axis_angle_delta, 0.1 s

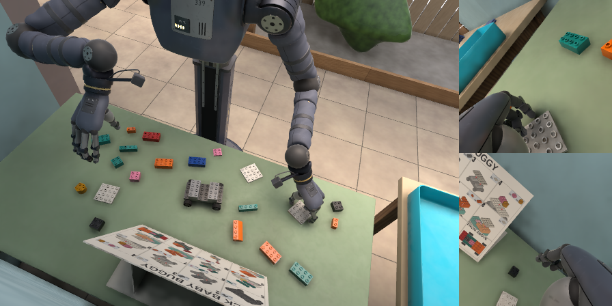R 470 -117 270, 0 0 -100, 100 0 0, 96, tips 15 -12 123, 21 106 124, 4 106 125, -13 107 122, -28 104 102. L 360 476 13, 0 0 -100, -55 -84 0, 48, tips 15 -3 124, 15 -90 124, 6 -44 75, -10 -40 66, -21 -39 59. Base. Camera 831 290 883, -58 -11 -81, -29 96 8

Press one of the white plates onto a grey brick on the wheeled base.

right position: 0.1 0.0 0.0
left position: -0.1 0.0 -0.3; rotation: 0.18 0.98 -0.05 0.2; gripper: 4.7; thumb: 0.0 -0.2 -0.1; index: 0.0 0.1 -0.2; middle: 0.0 0.0 -0.1; ring: 0.0 0.0 0.0; little: -0.1 0.0 -0.1
base: 0.0 0.0 0.0
